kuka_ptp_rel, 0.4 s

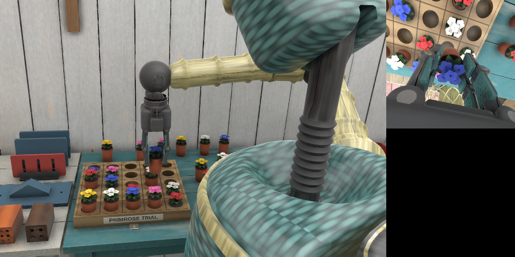R joints 117 44 76 117 109 86 -83, 626 -116 1009, 1 -1 -100, -44 -90 1, 38. Torso joints 544. Base. Camera -199 382 1475, 74 -56 -37, -59 -81 5

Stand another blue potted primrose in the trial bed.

PTP_REL {A1 -1.56, A2 -0.84, A3 -1.17, A4 0.91, A5 -1.88, A6 -2.25, A7 1.36}
GRIP(35.8)
